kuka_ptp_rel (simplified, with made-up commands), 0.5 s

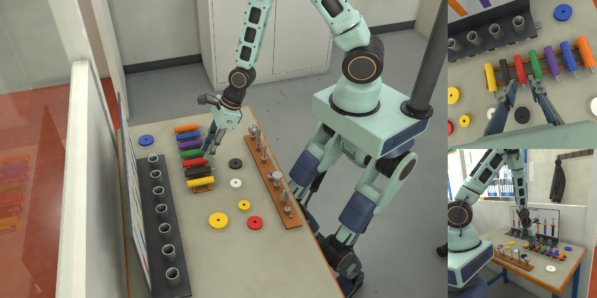R joints 52 33 20 135 19 -11 -36, 418 -229 64, 40 -15 -91, -35 -94 0, 31. Torso joints 336. Base. Camera 891 630 946, -39 -63 -67, -83 56 -4

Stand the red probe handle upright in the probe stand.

PTP_REL {A1 -0.08, A2 4.92, A3 -0.29, A4 -1.23, A5 -1.95, A6 -3.56, A7 0.67}
